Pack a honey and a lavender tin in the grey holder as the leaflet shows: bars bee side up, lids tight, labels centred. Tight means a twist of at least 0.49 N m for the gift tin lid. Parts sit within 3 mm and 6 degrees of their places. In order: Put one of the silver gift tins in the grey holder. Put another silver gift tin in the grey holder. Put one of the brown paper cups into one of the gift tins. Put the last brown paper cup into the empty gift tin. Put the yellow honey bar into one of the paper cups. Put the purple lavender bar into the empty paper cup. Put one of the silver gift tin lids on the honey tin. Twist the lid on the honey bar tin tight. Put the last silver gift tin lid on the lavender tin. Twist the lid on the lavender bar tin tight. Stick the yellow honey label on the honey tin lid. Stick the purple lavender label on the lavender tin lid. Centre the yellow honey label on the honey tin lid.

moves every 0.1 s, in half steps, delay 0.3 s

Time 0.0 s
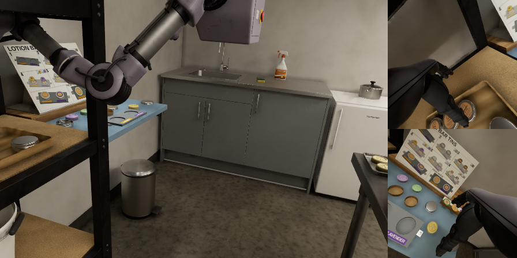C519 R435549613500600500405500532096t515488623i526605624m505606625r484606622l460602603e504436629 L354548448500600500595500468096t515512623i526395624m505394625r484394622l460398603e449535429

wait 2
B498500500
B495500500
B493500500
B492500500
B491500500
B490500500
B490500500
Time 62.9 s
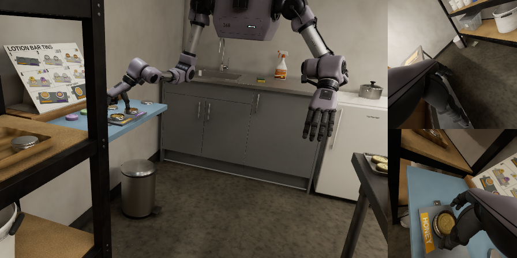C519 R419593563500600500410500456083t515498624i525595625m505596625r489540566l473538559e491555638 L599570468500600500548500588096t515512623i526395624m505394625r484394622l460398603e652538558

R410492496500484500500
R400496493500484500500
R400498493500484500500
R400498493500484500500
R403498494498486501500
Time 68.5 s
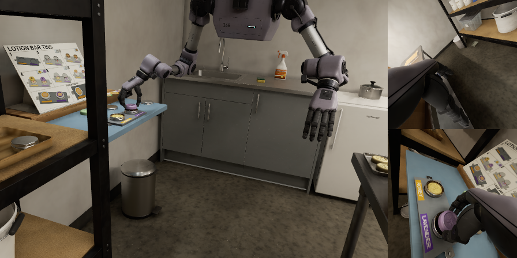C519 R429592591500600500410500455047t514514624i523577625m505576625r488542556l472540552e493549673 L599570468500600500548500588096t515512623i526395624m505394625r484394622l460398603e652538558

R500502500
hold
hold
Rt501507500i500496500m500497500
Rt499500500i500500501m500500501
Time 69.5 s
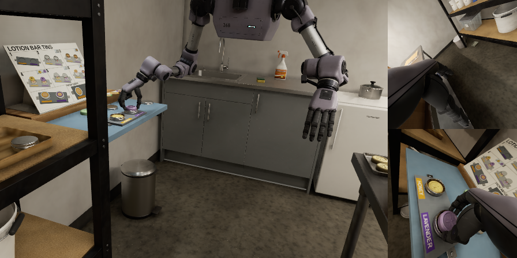C519 R429594591500600500410500455050t515512625i523578625m505576625r488543556l472540551e494550672 L599570468500600500548500588096t515512623i526395624m505394625r484394622l460398603e652538558

Rt500493499i501508500m500513500r500498505l500499504
Rt500491500i501511500m500518500r500497506l500499505
Rt500490500i501511500r500498508l500499506
Rt500489500i501511500m500509500l500499505
Rt500489500i501511500m500508500r500500504l500499504
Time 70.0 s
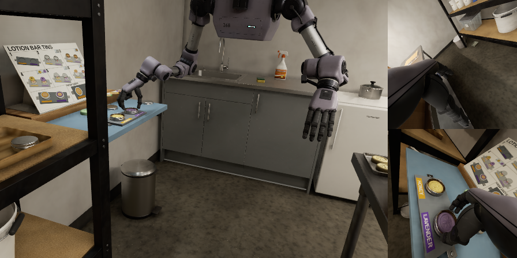C519 R429594591500600500410500456062t515508624i524584625m505586625r488541558l472539552e494550672 L599570468500600500548500588096t515512623i526395624m505394625r484394622l460398603e652538558

Rt500490499m500509500
hold
Ri500502500m500503500
Ri500503500
hold
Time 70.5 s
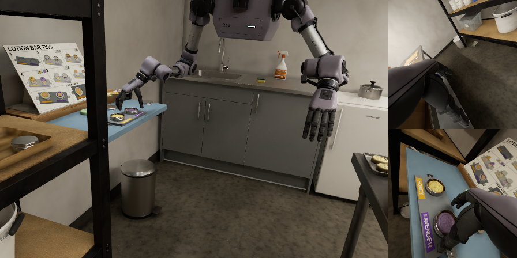C519 R429594591500600500410500455096t515490624i525601625m505604625r489540566l473538559e494550672 L599570468500600500548500588096t515512623i526395624m505394625r484394622l460398603e652538558

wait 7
R500498500
R500496500
R495486504500502500500
R489474509
R470472520500506500500
R446480535500514500500
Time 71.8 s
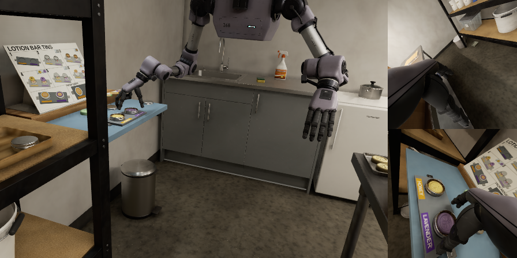C519 R429593591500600500410500456096t515489623i526604625m505604625r489540566l473538559e493549673 L599570468500600500548500588096t515512623i526395624m505394625r484394622l460398603e652538558

R428490548500520500500
R422496553500520500500
R423498552500520500500
R425500551500520500500
R436500542500516500500
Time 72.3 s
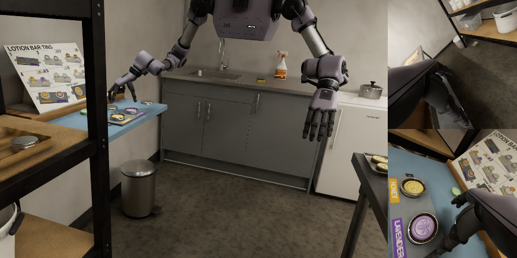C519 R417588600500600500406500466096t515489623i526604625m505604625r489540566l473538559e480541681 L599570468500600500548500588096t515512623i526395624m505394625r484394622l460398603e652538558

R452500533500512500500
R470498520500508500500
R485500510
hold
hold
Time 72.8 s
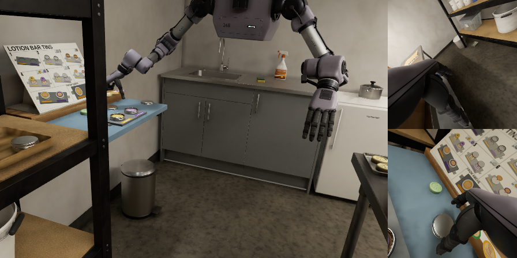C519 R401588611501600500402501480096t515489623i526604625m505604625r489540566l473538559e462526688 L599570468500600500548500588096t515512623i526395624m505394625r484394622l460398603e652538558

hold
hold
R498520501t500507501i500496500m500496500
R498540501t500508501i499494500m500494500
R501552502i499494500m500494500
R500548500500500503500t500502500m500499500
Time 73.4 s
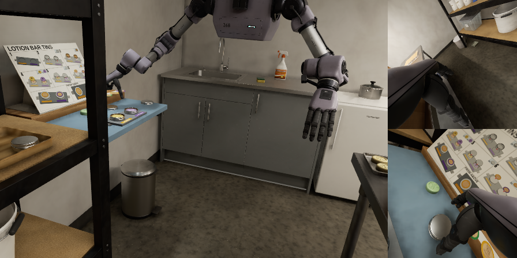C519 R399589611500600500402500480096t515490623i526604625m505604625r489540566l473538559e462525688 L599570468500600500548500588096t515512623i526395624m505394625r484394622l460398603e652538558

R500538500t500506501i500497501m500496501
R502524499t500501500i500498500m500498500
R500510500t500503500i500498500
Rt500506500i500496500m500497500r500500498l500500498
Rt500498500i500501500m500499500r500500501l500500501
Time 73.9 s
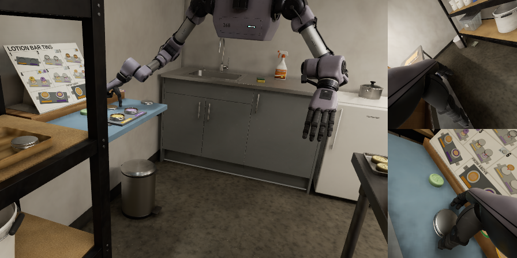C519 R399600612500600500402500481085t515498625i525597625m505598625r489540566l473538559e469534684 L599570468500600500548500588096t515512623i526395624m505394625r484394622l460398603e652538558

Ri500501500r500500501l500500501
Rt500499499i500499500m500498500
Rt500506499i499494500m500495500
Rt500510500i499491500m500491500
Rt500505500i500496500m500495500
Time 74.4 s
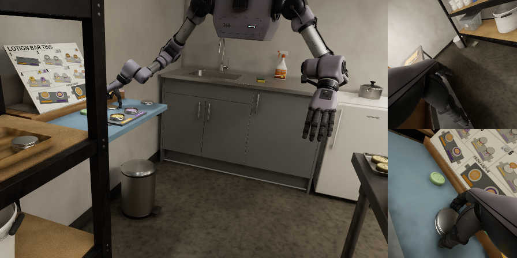C519 R399601612499600500402499481081t515499625i525595625m505595625r489540566l473538560e470535683 L599570468500600500548500588096t515512623i526395624m505394625r484394622l460398603e652538558

Rt500505500i500496500m500495500
Rt500503500i500499500m500499500
Rt500511500i500495500m500495500r500500498l500500498
Rt501519499i499491500m500491499r500500497
R500496500t501521499i499489500m500490499l500500497
R502476499t501521498i499488500m500489499r500500497
R500452494500496500500r500500497l500500498
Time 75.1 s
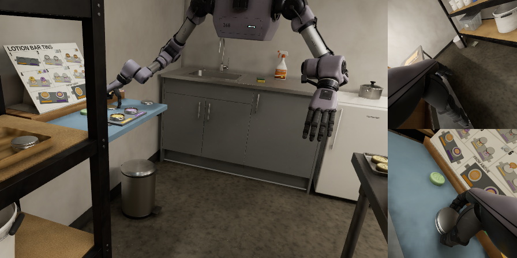C519 R399601612499600500402499481065t515507624i524588625m505588625r489540565l473538558e470535683 L599570468500600500548500588096t515512623i526395624m505394625r484394622l460398603e652538558

R506444479500480500500t502521498l500500498
R514452461500462500500r500500497l500500498
R521472445499446498500
R522490437500436497500t502520498r500501497l500501498
R523498431500432500500
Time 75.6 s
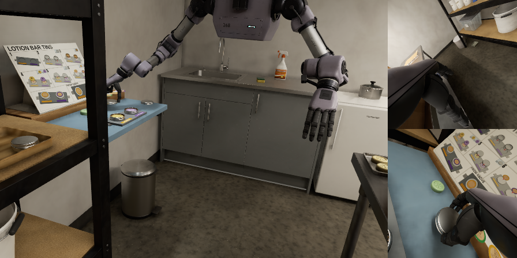C519 R401590607499600500406499467064t514508624i524587626m505587625r489540561l473538555e464528687 L599570468500600500548500588096t515512623i526395624m505394625r484394622l460398603e652538558

R523500428500430500500
R524500430500430500500i499489500r500501498l500501498
R524500430499430498500
R526502428499430498500
R524500430499430498500t502519499i499490500m500490499r500501499l500501499
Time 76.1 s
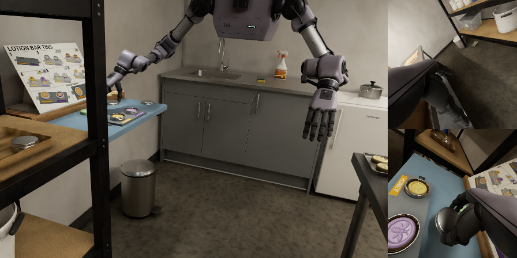C519 R407589590499600501442500419064t515508624i524587626m505587625r488541557l473539553e462531680 L599570468500600500548500588096t515512623i526395624m505394625r484394622l460398603e652538558

R526500428499430498500
R524500430500430500500
R524500427500430500500t502520498
R524498430500434500500
R518498448500448500500
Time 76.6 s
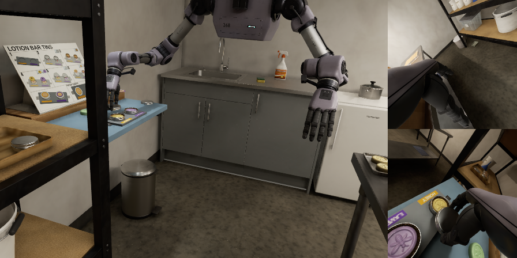C519 R414589571499600500503500400064t515507625i524587626m505587625r488543556l472540551e459538660 L599570468500600500548500588096t515512623i526395624m505394625r484394622l460398603e652538558

R513500466500464500500
R507500484500482500500
R503500492502492499500
hold
R499500498500500500500
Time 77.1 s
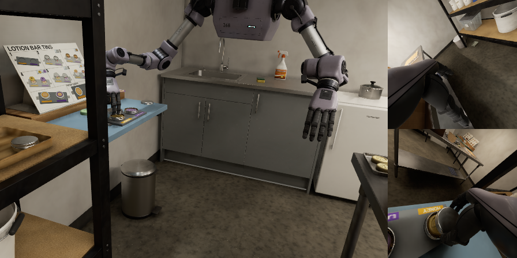C519 R418589559499600500543500410064t515508624i524587626m505587625r488543556l472540551e459541641 L599570468500600500548500588096t515512623i526395624m505394625r484394622l460398603e652538558

hold
hold
R503504516
R508510528
R509520529
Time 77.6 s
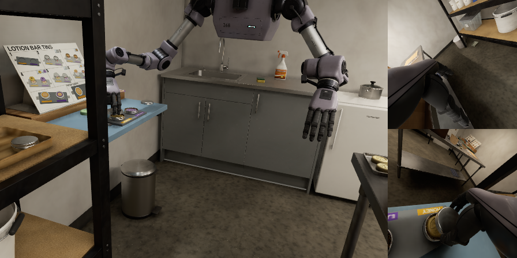C519 R418589558500600500544500410064t515508624i524587626m505587625r488543556l472540551e459541638 L599570468500600500548500588096t515512623i526395624m505394625r484394622l460398603e652538558

R506522516
R498518507
R495512504
R496506498
R500504494
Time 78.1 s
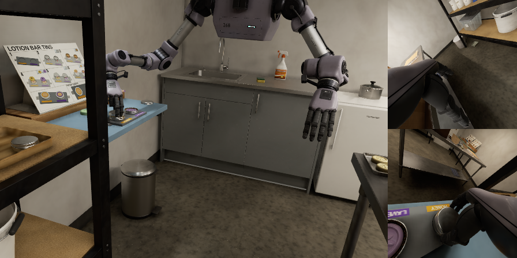C519 R420593563500600500544500410064t515508624i524587626m505587625r488543556l472540551e459541644 L599570468500600500548500588096t515512623i526395624m505394625r484394622l460398603e652538558

R503504495
R506504498
R508506501
R508506503t501519499m500491499
R507506505
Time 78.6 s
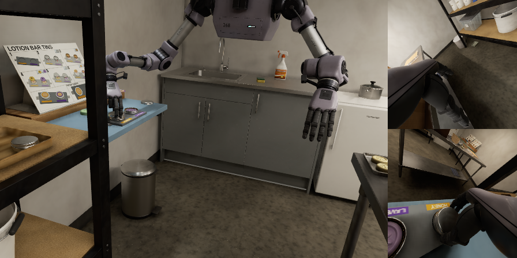C519 R419594563500600500544500410064t515507624i524587626m505587625r488543556l472540551e460541643 L599570468500600500548500588096t515512623i526395624m505394625r484394622l460398603e652538558

R504506507
R497502505
R494504505
R496508501t502520498i499489499m500490498
R499510498
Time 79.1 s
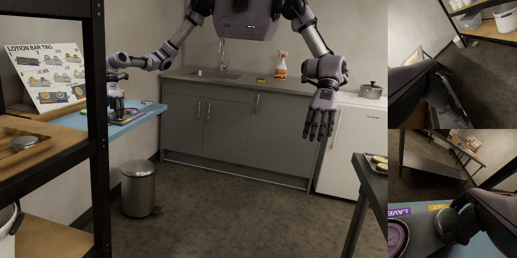C519 R420595563500600500544500410064t515508624i524587626m505587625r488543556l472540551e460542644 L599570468500600500548500588096t515512623i526395624m505394625r484394622l460398603e652538558

hold
Rt501519499
Rt500518499i499489500m500490499
hold
R498502501500508500500
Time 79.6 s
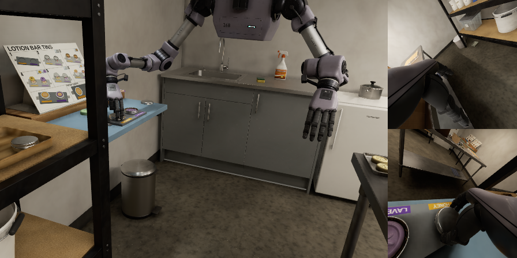C519 R420596563500600500544500410064t515508625i524588625m505587625r488543556l472540551e460542643 L599570468500600500548500588096t515512623i526395624m505394625r484394622l460398603e652538558

R498504501500542500500
R500504503500578500500
R500504503500598500500
R501504502500602500500
R501502502500602500500
R500504500500602503500
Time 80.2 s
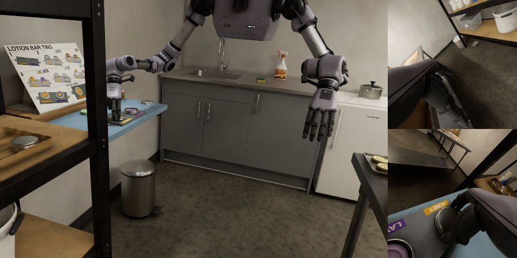C519 R420596563500600500498500400064t515508625i524588625m505587625r488543556l472540551e468546651 L599570468500600500548500588096t515512623i526395624m505394625r484394622l460398603e652538558

R500504500500604503500
R500504500501602502500t502520498
R500504500501602502500
R500504500501602502500
R500506500501604502500
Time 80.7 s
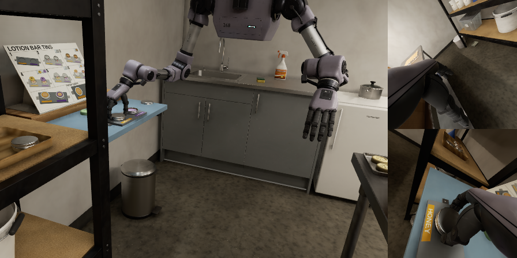C519 R420596563501600499425500434064t514507625i524587625m505587625r488543556l472540551e485553646 L599570468500600500548500588096t515512623i526395624m505394625r484394622l460398603e652538558

R500504500503606500500t503519499i499491500m500492499
R500504500503604500500
R499504498501602502500
R499504498501604502500
R499504498502604499500
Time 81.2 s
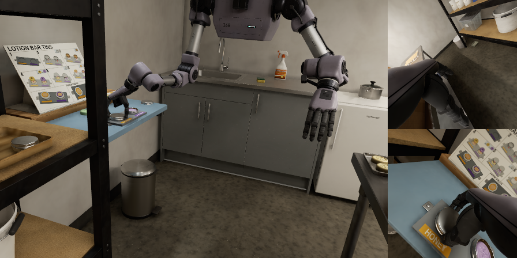C519 R420597563501600499402501521065t514507624i524586625m505586625r488543556l472540551e495554625 L599570468500600500548500588096t515512623i526395624m505394625r484394622l460398603e652538558

R499504498502602499500
R500502500502584499500
R500502500502544499500
hold
R498502501500502500500t505520499
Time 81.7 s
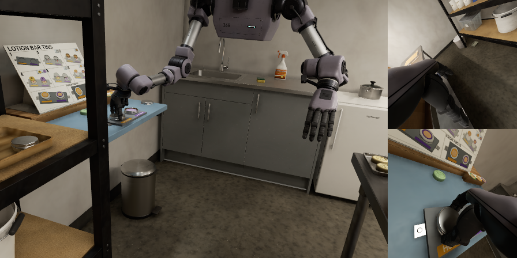C519 R420597563500600500463500593065t513507624i524586625m505587625r488543556l472540551e483542600 L599570468500600500548500588096t515512623i526395624m505394625r484394622l460398603e652538558

hold
Rt503511500i500495500m500495500
R500502503500498500500t500501500i500499500m500499500
R500502503500496500500t499500500i500501500m500501500
R500502503500492500500t499500500
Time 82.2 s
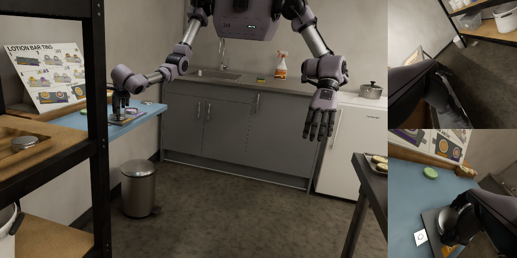C519 R420597563500600500469500595065t514507624i524586625m505586625r488543556l472540551e482541599 L599570468500600500548500588096t515512623i526395624m505394625r484394622l460398603e652538558

R501498502500488500500t499500500i500502500m500502500
R501494502500480500500i500502500m500502500
R500490500500472500500t500497500i500505500m500504500
R500486500500466500500t500496500m500504500
R500486500500470500500
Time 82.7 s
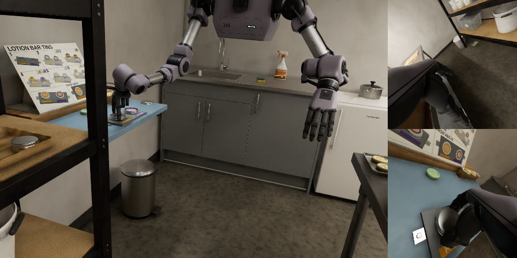C519 R420596563500600500459500591070t514504624i524588625m505588625r488543556l472540551e484543601 L599570468500600500548500588096t515512623i526395624m505394625r484394622l460398603e652538558

R500492500t501499500r500498504l500498504
R500498500500496500500r500499505l500499504
Rt501501500r500500507l500499504
R500500500r500499506l500499504
R499500498500494500500t501503500i500497500m500497500r500498506l500498505
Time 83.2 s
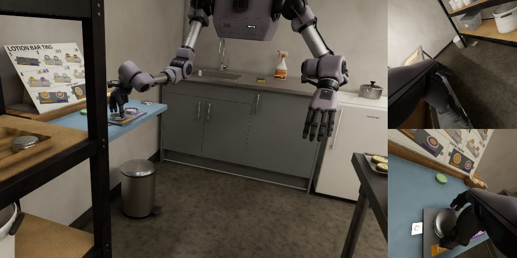C519 R420594563500600500443500582077t514501624i525592625m505592625r488541559l473539554e487546605 L599570468500600500548500588096t515512623i526395624m505394625r484394622l460398603e652538558

R500500497500478500500t501506500i499493500m500493500
R500500497500452500500t500509500i499490500m500490500
R502502499500422500500t500505500i500495500m500495500
R500502500498400501500t500505500i500495500m500495500
R501502502498390501500t501500500i500499500m500500501
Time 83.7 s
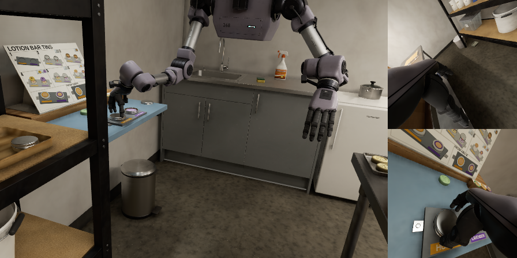C519 R420594563501600500429500571065t515506624i524586625m505586625r489540566l473537560e490548608 L599570468500600500548500588096t515512623i526395624m505394625r484394622l460398603e652538558

R500500503498390501500t500506500i500497500m500497500r500501499l500500499
R500498500498386501500t501514499i499493499m500493499r500500497l500500498
R500498500498388501500t501518498i499491499m500491498l500500497
R500500500499388498500t500512499r500500497
R500502500499386498500t499493501i500503501m500501501r500500502l500500502
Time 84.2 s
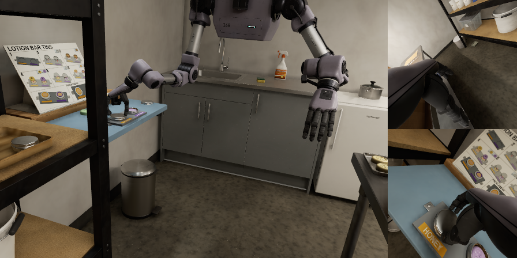C519 R420594563500600501400500493055t515512624i524582625m505582625r489540566l473537559e495554626 L599570468500600500548500588096t515512623i526395624m505394625r484394622l460398603e652538558

R498500501499390498500t499487501i501507501m500506501
R501500502499406498500i501508501m500506501
R501502502497450497500t500494500i501506500
Rt500498500i500501500
R502500499499498498500i500499500
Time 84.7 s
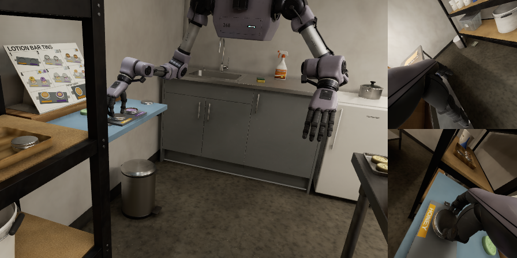C519 R420594563499600501453501412049t515515624i523579625m505579625r489540565l473537560e481552648 L598570468500600500548500588096t515512623i526395624m505394625r484394622l460398603e652538558

Rt500501500
Rt500501500
R500500500500496500500
R500500500500482500500
R500500500500464500500
